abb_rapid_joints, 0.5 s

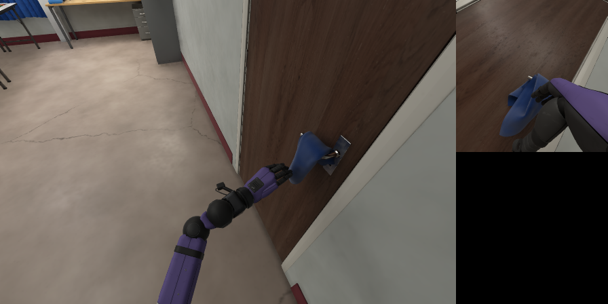R joints -50 17 94 43 -13 -14, 551 355 920, 81 12 -58, 57 9 82, 86, tips 15 -6 122, 21 95 121, 4 96 124, -14 96 121, -28 96 101. Torso joints 175. Base. Head 64 47. Camera 235 72 1459, 30 62 -73, 90 -44 0
MoveAbsJ [-50.3,16.5,94.0,43.2,-13.5,-14.1], vmax, fine, tool0;
g_MoveTo 86.1;
Set_thumb [14.6,-5.6,122.1];
Set_index [21.3,95.4,121.5];
Set_middle [3.6,95.6,124.1];
Set_ring [-13.7,96.1,121.0];
Set_little [-27.5,95.8,101.4];
Set_torso [174.9];
Set_base [0.0,0.0,0.0];
Set_head [64.1,46.5];

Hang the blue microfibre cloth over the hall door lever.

MoveAbsJ [-57.0,15.4,96.7,50.2,-12.8,-17.1], vmax, fine, tool0;
g_MoveTo 93.1;
Set_thumb [15.1,-10.3,122.0];
Set_index [21.7,103.2,119.1];
Set_middle [4.2,105.4,122.8];
Set_ring [-12.8,104.9,119.3];
Set_little [-28.7,101.9,98.7];
Set_base [0.1,0.0,0.0];
